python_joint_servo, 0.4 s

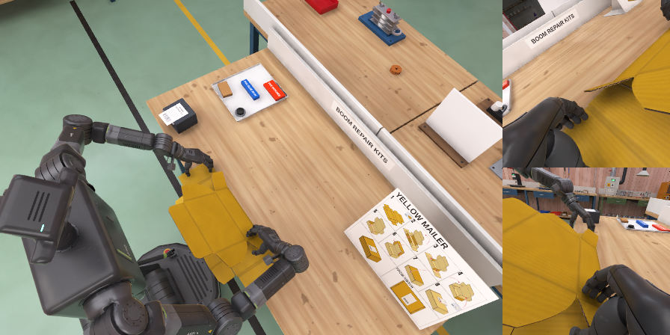R joints 34 18 -20 60 80 -97 -53, 423 -139 845, -49 26 -83, 29 95 12, 52, tips 15 14 124, 21 80 126, 4 80 125, -13 80 122, -28 83 109. L joints 14 60 -43 107 48 -36 25, 397 256 818, -3 -20 -98, -95 30 -3, 81, tips 15 2 124, 21 -94 126, 4 -96 125, -12 -94 122, -28 -95 107. Torso joints 374. Base. Camera 243 -389 2060, 26 39 -89, 85 -53 1
right.servo_j([0.597, 0.321, -0.352, 1.050, 1.389, -1.685, -0.932])
right.gripper.move(0.052)
right.move_thumb(0.015, 0.014, 0.124)
right.move_index(0.021, 0.080, 0.126)
right.move_middle(0.004, 0.080, 0.125)
right.move_ring(-0.013, 0.080, 0.122)
right.move_little(-0.028, 0.083, 0.109)
left.servo_j([0.240, 1.046, -0.751, 1.861, 0.843, -0.621, 0.441])
left.gripper.move(0.081)
left.move_thumb(0.015, 0.002, 0.124)
left.move_index(0.021, -0.094, 0.126)
left.move_middle(0.004, -0.096, 0.125)
left.move_ring(-0.012, -0.094, 0.122)
left.move_little(-0.028, -0.095, 0.107)
torso.move(0.374)
base.move(0.000, 0.000, 0.000)

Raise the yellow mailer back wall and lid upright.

right.servo_j([0.602, 0.314, -0.278, 0.966, 1.503, -1.745, -0.996])
right.gripper.move(0.049)
right.move_thumb(0.015, 0.013, 0.124)
right.move_middle(0.004, 0.077, 0.125)
right.move_ring(-0.012, 0.081, 0.122)
left.servo_j([0.235, 1.034, -0.772, 1.833, 0.858, -0.613, 0.418])
left.gripper.move(0.064)
left.move_thumb(0.011, -0.010, 0.124)
left.move_index(0.022, -0.093, 0.126)
left.move_middle(0.004, -0.080, 0.126)
left.move_ring(-0.013, -0.094, 0.122)
left.move_little(-0.028, -0.096, 0.107)
